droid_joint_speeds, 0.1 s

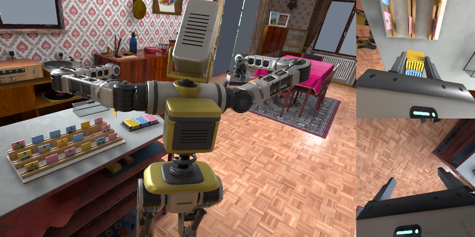R joints -12 114 19 116 -66 85 -149, 350 -356 270, 0 0 -100, 0 100 0, 110. L joints 88 59 -90 100 92 -90 -23, 438 288 153, -5 -3 -100, 90 44 -6, 47. Torso joints 419. Base. Camera -728 207 684, 87 -21 -44, -19 -98 10

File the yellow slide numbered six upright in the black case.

[0.00, 0.00, 0.00, 0.00, 0.00, 0.00, 0.00, 0.00, -0.02, -0.24, 0.03, -0.24, 0.02, -0.08, -0.72, 0.61, 0.000, 0.000, 0.000, 0.00]
